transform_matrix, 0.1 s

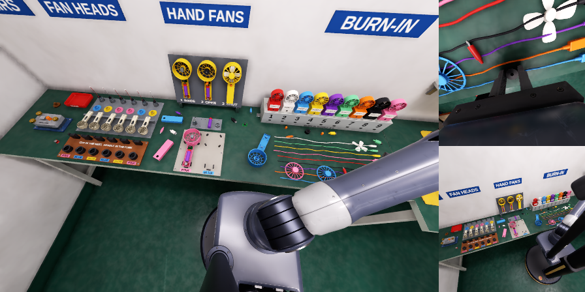R 294 -464 16, 0 0 -100, -1 -100 0, 27. Base. Camera 6 159 743, 49 6 -87, 11 -99 0
matrix: 1.000 -0.006 -0.002 0.294 -0.006 -1.000 0.001 -0.464 -0.002 -0.001 -1.000 0.016; gripper: 0.027
base: 0.000 0.000 0.000

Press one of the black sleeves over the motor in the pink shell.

matrix: 1.000 -0.006 -0.001 0.293 -0.006 -1.000 0.000 -0.464 -0.001 0.000 -1.000 0.016; gripper: 0.020
